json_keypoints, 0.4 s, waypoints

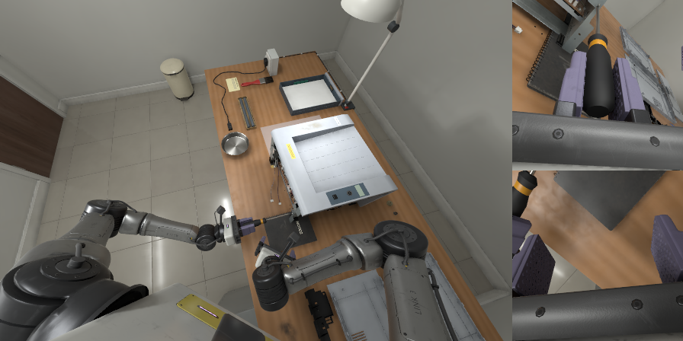R 233 -42 195, 47 -1 -88, -2 -100 0, 94. L 276 74 129, 63 -78 -1, -64 -52 56, 24. Base. Head 24 66. Camera 214 24 826, 37 17 -91, 41 -91 0
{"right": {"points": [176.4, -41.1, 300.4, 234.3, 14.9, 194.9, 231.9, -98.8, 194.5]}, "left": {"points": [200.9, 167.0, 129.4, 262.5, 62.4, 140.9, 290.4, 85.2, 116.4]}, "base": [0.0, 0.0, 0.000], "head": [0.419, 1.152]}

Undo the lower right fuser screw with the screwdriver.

{"right": {"points": [176.4, -40.9, 300.5, 234.3, 15.1, 194.9, 231.9, -98.6, 194.5]}, "left": {"points": [203.6, 169.2, 129.5, 271.4, 69.8, 125.9, 286.3, 81.8, 132.6]}, "base": [0.1, -0.2, 0.000], "head": [0.418, 1.151]}
